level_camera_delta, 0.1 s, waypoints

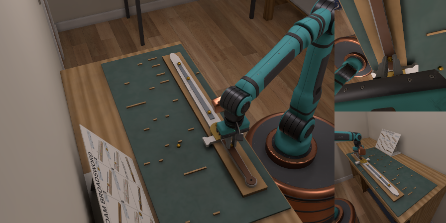R 183 1103 927, 0 100 0, -94 0 -33, 14. Base. Camera 1167, -4 70 71, 100 5 0

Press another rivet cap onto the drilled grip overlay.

R500504500499500500486 B500500500
